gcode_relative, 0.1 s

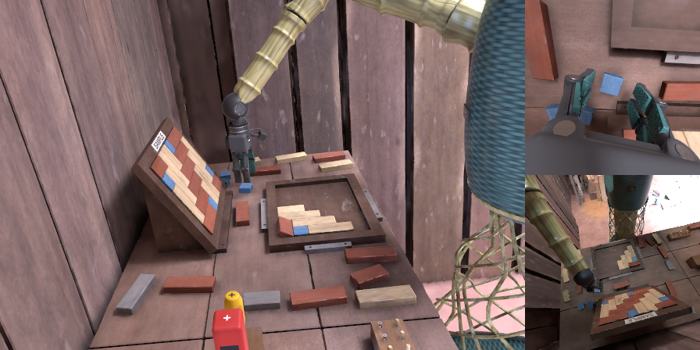R 813 -250 66, -1 1 -100, -1 100 1, 64. Base. Camera 408 970 642, 25 -87 -42, -97 -23 -10

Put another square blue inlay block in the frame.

G91 G1 X0.4 Y-0.3 Z-0.9
